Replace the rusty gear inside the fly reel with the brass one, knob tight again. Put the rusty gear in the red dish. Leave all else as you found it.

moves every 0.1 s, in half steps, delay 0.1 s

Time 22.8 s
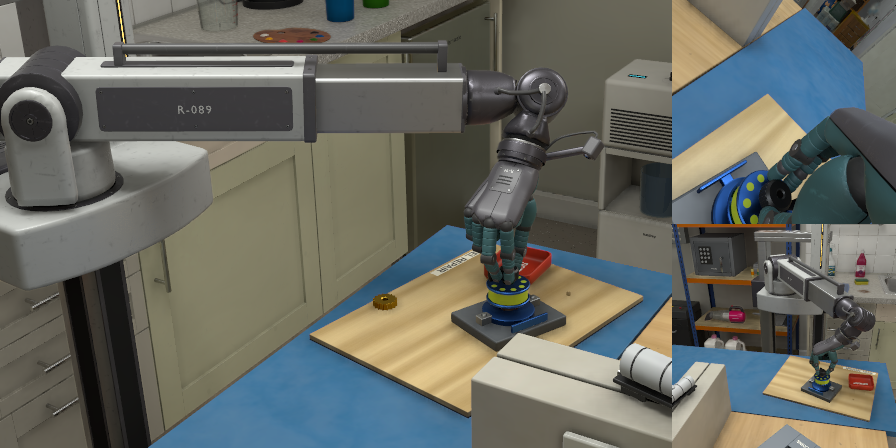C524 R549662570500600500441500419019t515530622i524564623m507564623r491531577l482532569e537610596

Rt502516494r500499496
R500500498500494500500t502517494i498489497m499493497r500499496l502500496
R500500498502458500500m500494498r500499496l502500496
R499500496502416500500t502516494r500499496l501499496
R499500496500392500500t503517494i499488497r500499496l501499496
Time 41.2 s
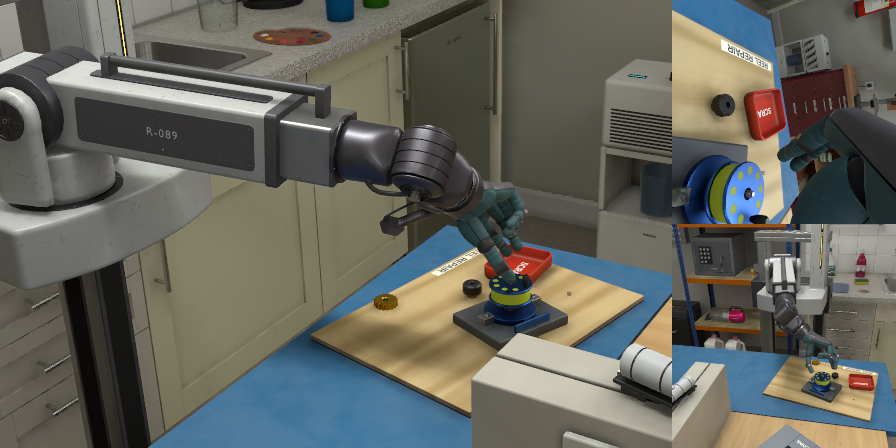C524 R549659570553584490519500598069t515505622i523589623m506590623r491531578l482532570e497612557

R501536498
R500538498t500503500i500498500m500497500
R500534498t500507500i500495500m500493500
R500524498t500510500i500492500m500490500
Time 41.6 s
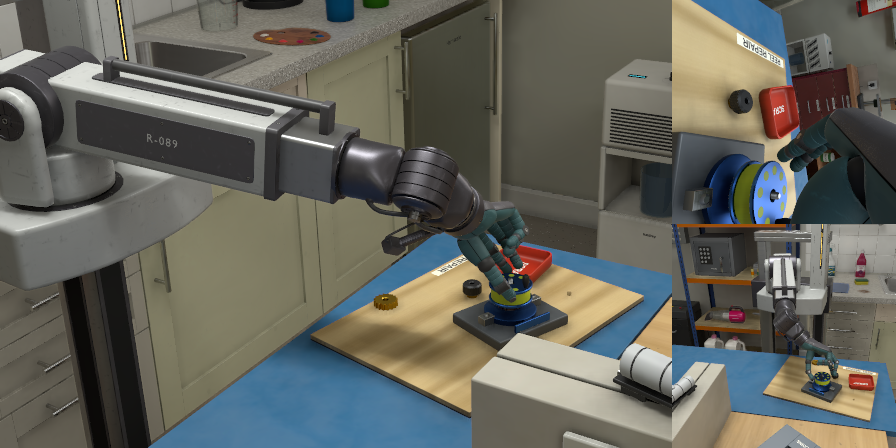C524 R549666570553584490519500598067t515507622i523588623m506588623r491531578l482532570e497617557

R500512498t500510500i500490500m500489500
Rt500507500i500495500m500495500
Rt500501500i500495500m500499500
Rt500499499i500499500m500497499r500500499
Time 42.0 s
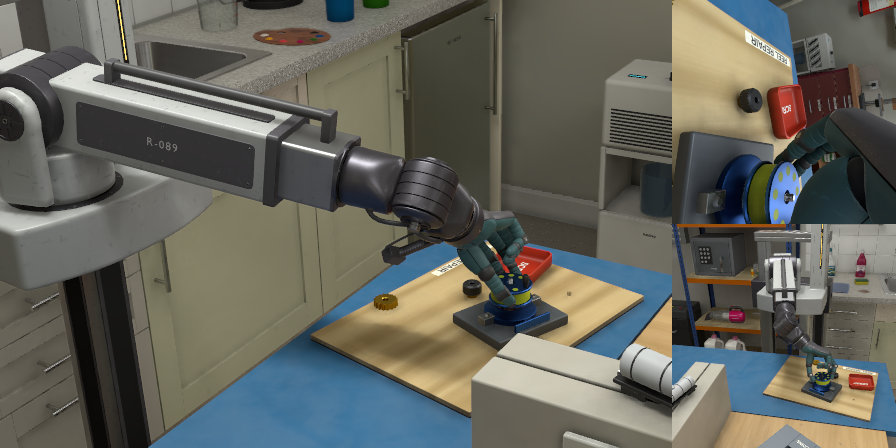C524 R549669570553584490519500598050t515515622i523579623m506580623r491531578l482532570e497620557

Rt500506499i500495500m500492499r500499496l501500497
Rt501514498i500493500m500490498l501499496
Rr500499496l502499496
R499494496t501518497i499489499m500488498r500499496l502499496
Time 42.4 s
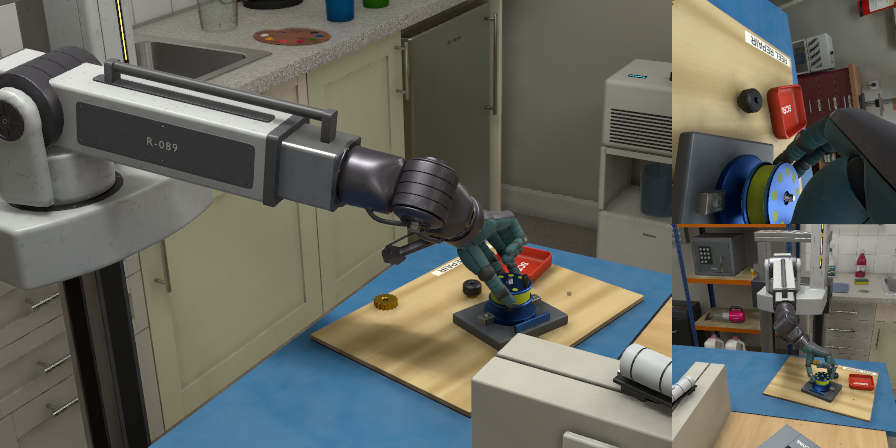C524 R549669570553584490519500598047t516515622i524577623m506577623r492530575l482531567e497620557

R499484496t501518496r500499496l501500496
R499472496t501519496m499488497r500499496l501499496
R500464498i499489499m499488497r500499496l501499496
R500464498r500499496l501500496
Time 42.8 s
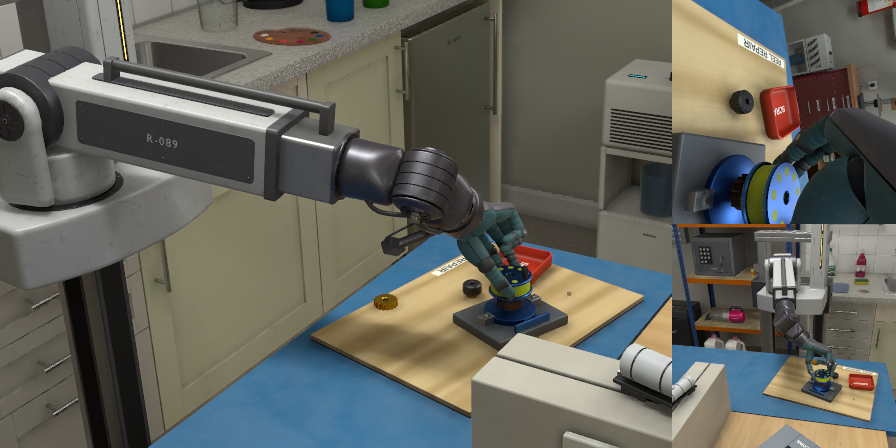C524 R549665570553584490519500598046t516515622i523576623m506577623r492529571l483530562e497618557

R501466498t500518496r500499496
R501474496r500499496
Rr500500496l500501499
hold
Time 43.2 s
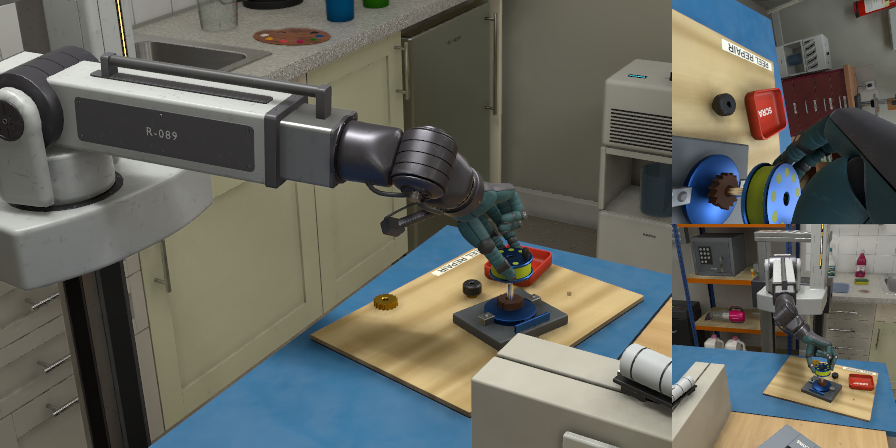C524 R549659570553584490519500598046t515515622i523576623m506576623r492528567l484531558e497612557

R500500498
Rr500500497
R496498493
R492498483500504500500
R481500465500508502500
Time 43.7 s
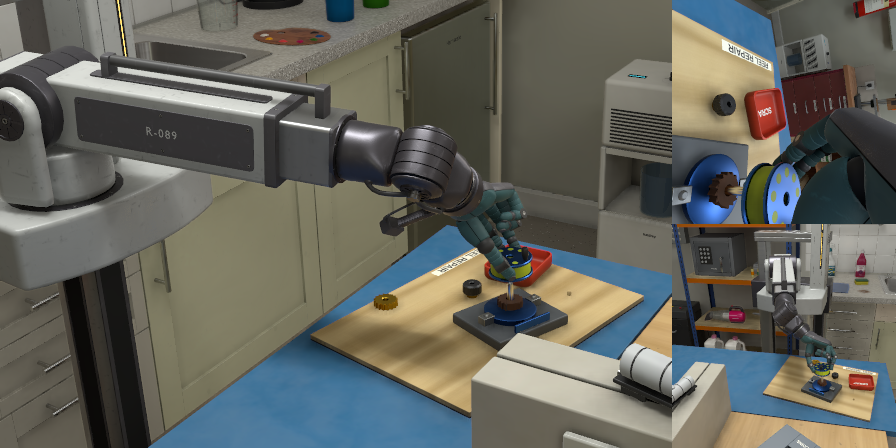C524 R548658570553584490519500598046t515515622i523576623m506576623r492528565l483531557e497612557

R466500444500512502500
R455500426501516504500
R451500417501518504500
R451506415499518504500
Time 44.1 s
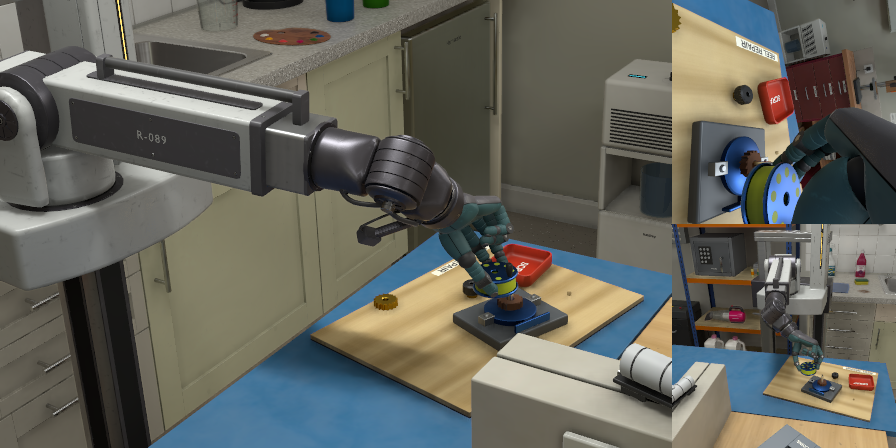C524 R541659558550585485528500596046t515515622i523576623m506576623r492528564l483531557e490612551

R451518417499520504500
R461540433499516504500
R478568460500510502500
R492580483
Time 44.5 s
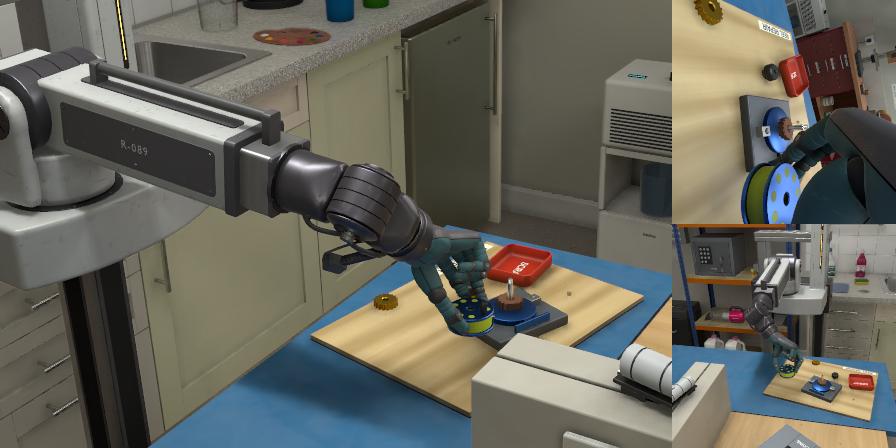C524 R532664543546586479539501592046t515515622i523576623m506576623r492528564l483531557e481614541

R497568495
R500548498
R500530498
R500516500t501510499i500495500m500494499r500500499
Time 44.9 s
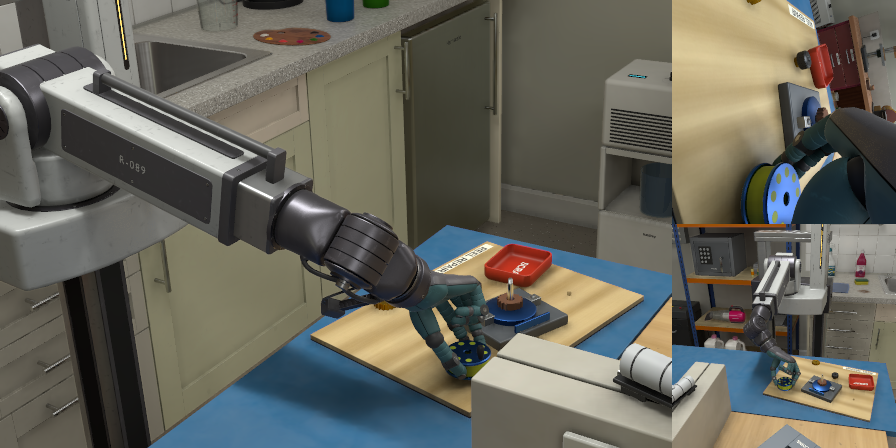C524 R531677542546586479540501592046t515515622i523576623m506576623r492528564l483531557e480626540

R500504498t500501500i500499500m500499500r500500499l500499500
Rt500499500i500501500m500501500r499500500l500500499
Ri500501500r499500500l500501500
Ri500501500m500501500r501500500l500501500
Rt500499500i500502500m500501500r501500500
Rt500496500i500505500m500505500
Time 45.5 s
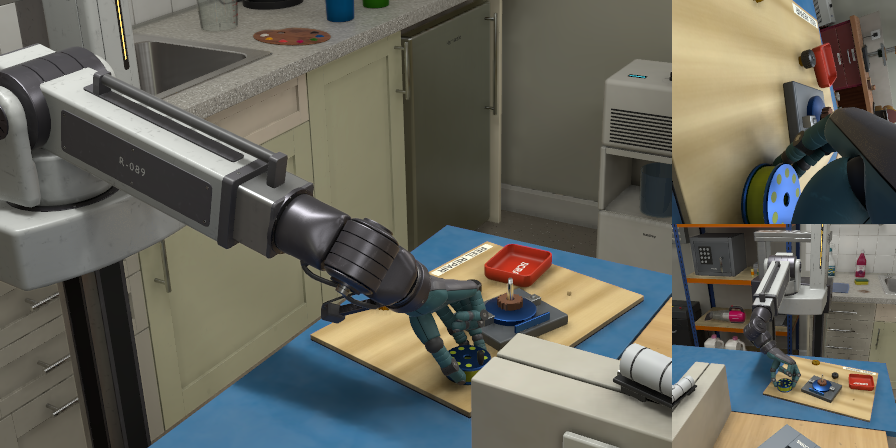C524 R531678542546586479540501592050t515513622i523577623m506578623r492528565l483532556e480627540

Rt500492499i500512499m500508499r499500504l500499505
Rt500490499i500516498m500510499r499502509l500499508
R500500500t500494500i500510499m500508500l500500507
Rt500499500i500503500r500501504l500501508
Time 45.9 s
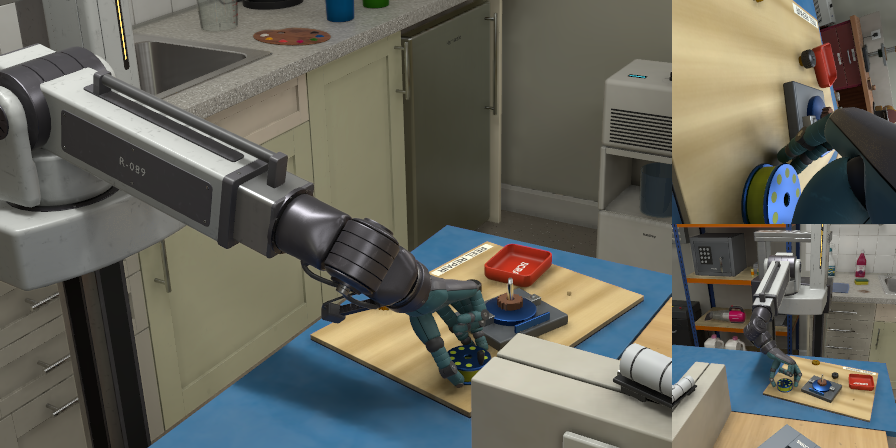C524 R531679542546586479540501592070t515504622i523591622m506587623r492529571l483531562e480627540

Rt500502500i500498500r500501503
Rt500502500i500498501r499501503l500501506
Rr499501503
hold
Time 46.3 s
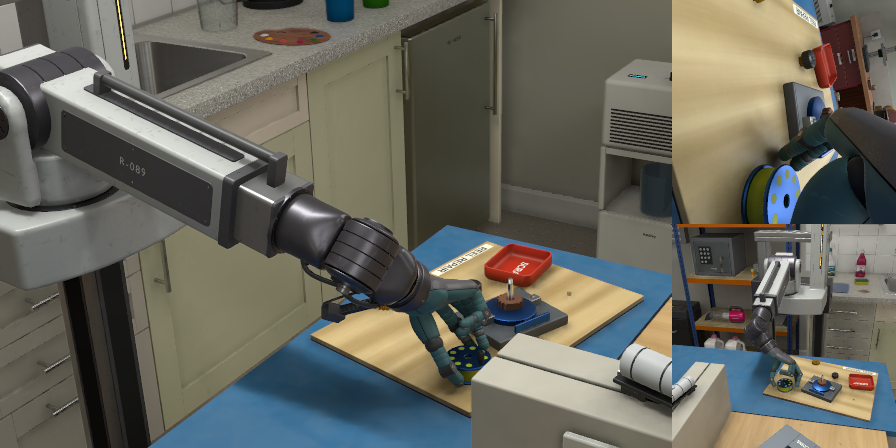C524 R531678542546586479540501592071t515505622i523590623m506590623r491531576l482532568e480627540

Rr500500501l500501502
R501498498
R501492498
R500486498
R500464498
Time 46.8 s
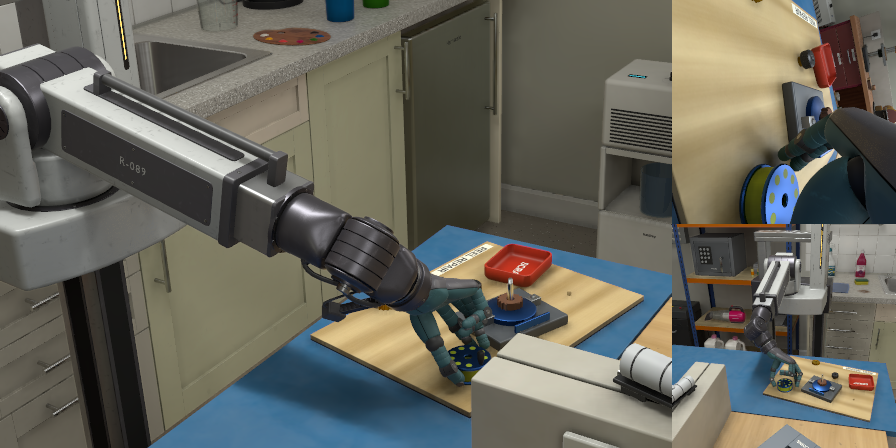C524 R531678542546586479540501592070t515505622i523590623m506590623r491531579l482532570e481626540

R500440500
R509426510501498504500
R518426522504498509500t500501500i501499500m500499500
R532448540509498520500t500505500i500496500m500496499
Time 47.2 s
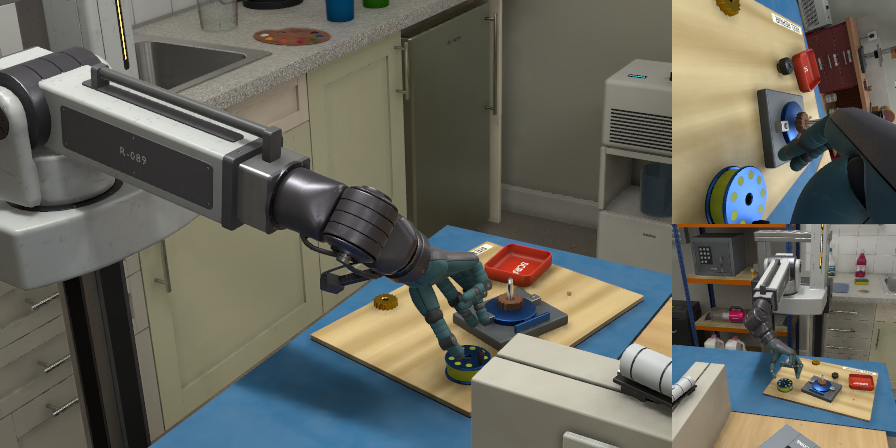C524 R532667543545587479539501592070t515505622i523590623m506590623r491531579l482532570e481617541

R542472554513498530500t500508500i500493500m500492499
R548490562515498536500t500510500i500490500m500490500
R551496566515498536500t500509500i500494500m500490500
R551496568517498535500i500494500m500495500
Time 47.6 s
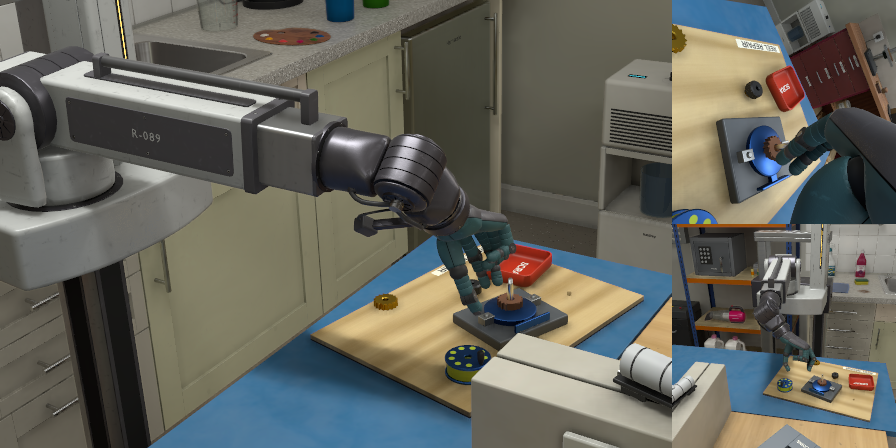C524 R539660554527595487538502593056t515512622i523583623m506583623r491531579l482532570e496609545

R549496566517496535500t500501500i500499500m500499500
R539498552513496528500t500498500i500495500m500498500r500500498l500500499
R529500536511498518500t500495500i500499500m500499500r500500499l500500501
R512500518506500509500t500499500i500498500m500498500l500500501
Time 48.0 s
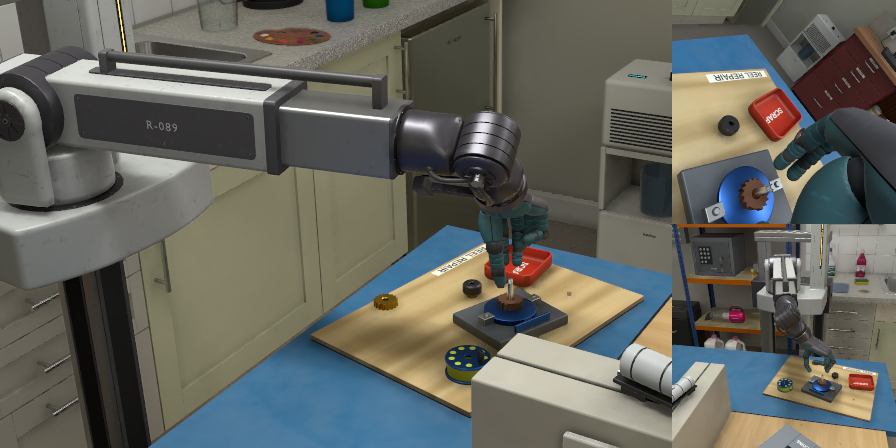C524 R548659568504600497535501594046t515517622i524578623m506578623r491531578l482532570e516608551

R503500503m500500501
Rt500508499i500496500m500497500r500500499l501500499
Rt500501500i500499500m500499500r500500499l501500500
R500502498t500502500r500500499
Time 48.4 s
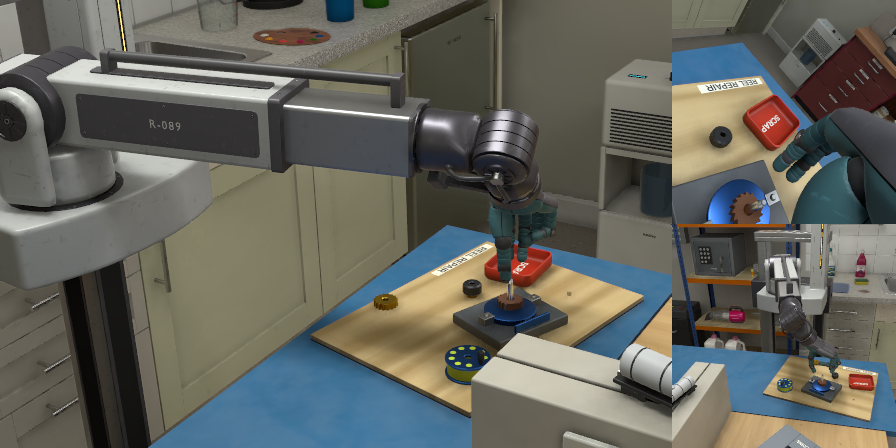C524 R550660570500600500535500594044t515517622i523576623m506576623r491531578l482532570e520608552

R500514498m500501500r500500501
R497528497t500501500i500501500r500500501
R499542496r500499500
R500552498t500501500i500499500m500498500r500500499
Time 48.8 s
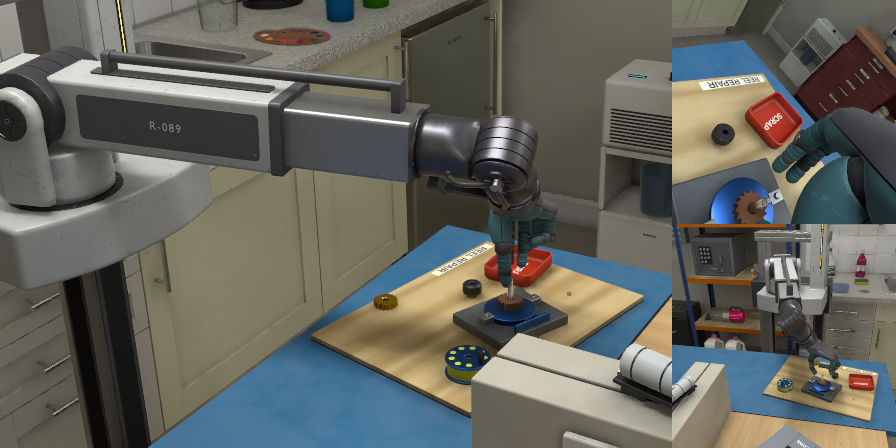C524 R549663570500600500535500594042t515518622i524576623m506576623r491531579l482532570e520611552

R500550498t500505500i500496500m500495500
R500540498m500495500
R499522496t500505500i500496500m500495500
Rt500504500i500496500m500495500
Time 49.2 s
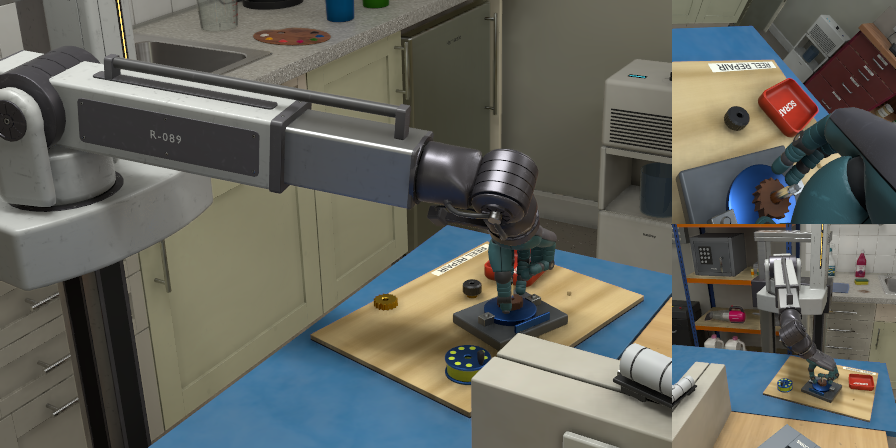C524 R549672570500600500535500594035t515522622i524573623m506572623r491531578l482532570e520619552

Rt500504500i500496500m500495500
R500502498t500504500i500496500m500495500
Rt499500500i500496500m500499500
R500502498i500496500
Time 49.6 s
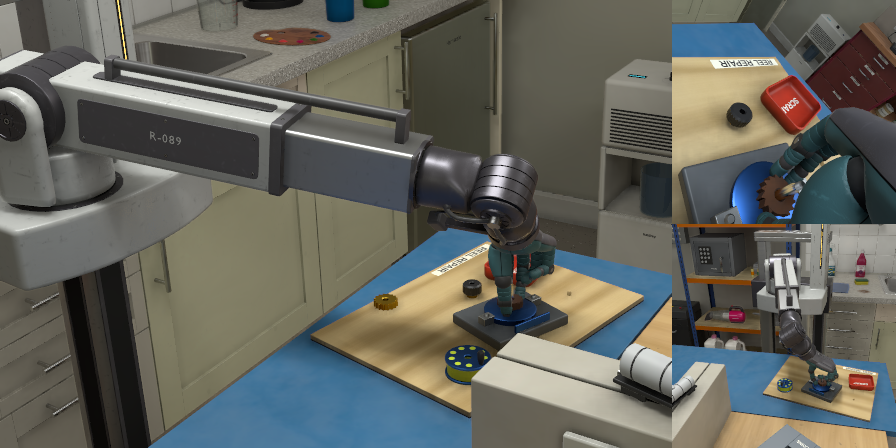C524 R549673570500600500535500594028t515524622i524568623m506567623r491531578l482532570e520620552

Rt500502499i500499500m500498499
Rt501513497i499496499m500493498r500499498l501500499
Rt503525492i499490498m500488496r500499496l501499497
R500500498t504533487i498485496m499484494l502499496
R500492498m499484493r500499496l502499496
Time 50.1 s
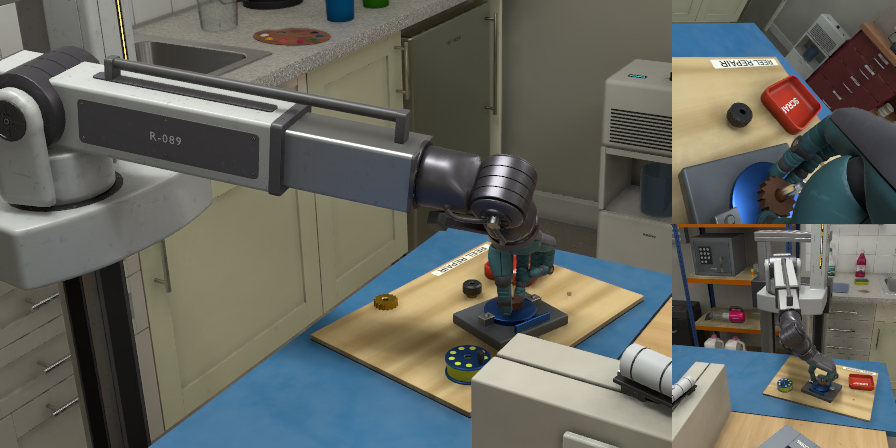C524 R549673570500600500535500594025t515526622i524566623m507566623r492531576l482531568e520620552

R500482498i498485496m499483493r500499496l502500496
R500470498t503531487r500499496l501499496
R500462498r500499496l501499496
R500458498r500499496l501499496
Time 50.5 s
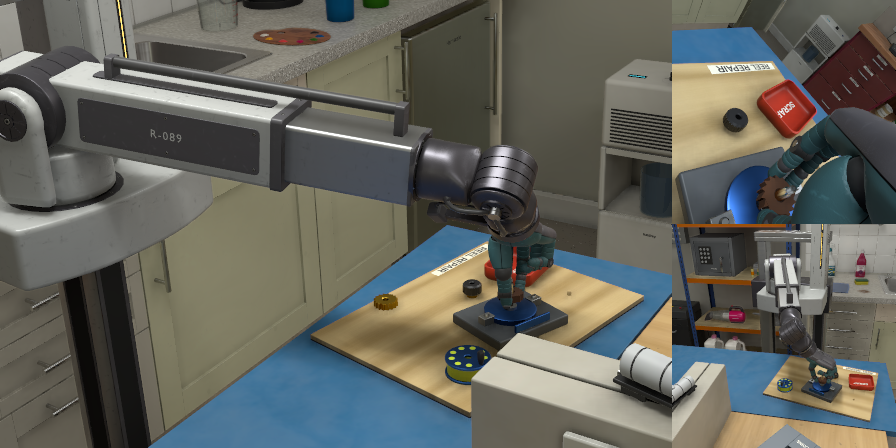C524 R549670570500600500535500594024t516527622i524565623m506566623r492530572l484530563e519617552

R500456498r500499496
R500462498r500499496
R500468498r500499496l500501499
R500482498
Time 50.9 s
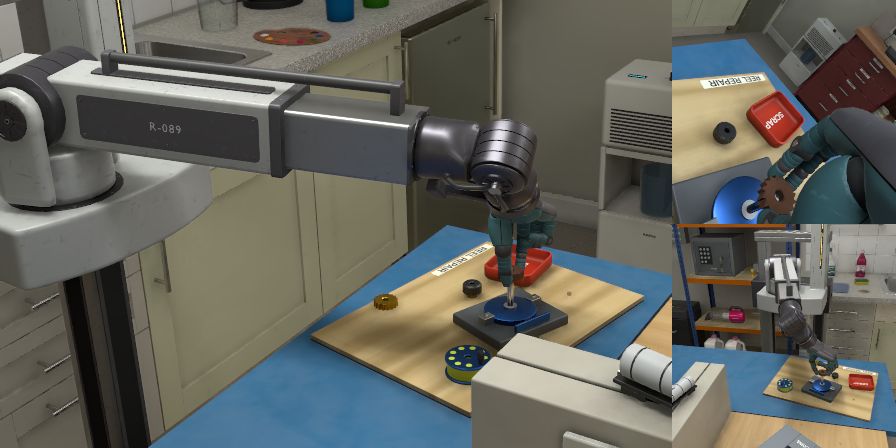C524 R549662570500600500535500594024t516527622i524565623m506566623r492528568l484530559e519610552

R500496498
Rr500500497l500501499
hold
Rt502529488
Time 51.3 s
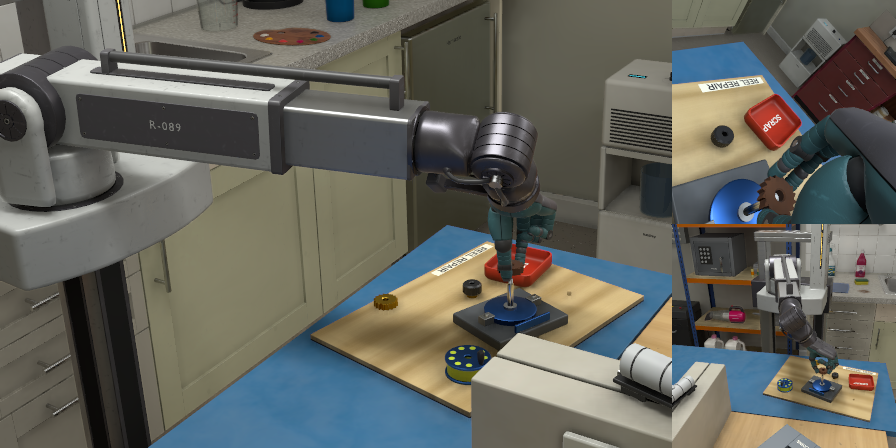C524 R549660571500600500535500594024t516527622i524565623m506566623r492528566l483531557e519609552

R504500507500498500500t502527489i497487496m499485494r500501498
R508502523500496500500t502525491i498488497m500486495
R514504550500490500500t502523491i498489497r500501498
R520506575502486500500t502522492m500487495
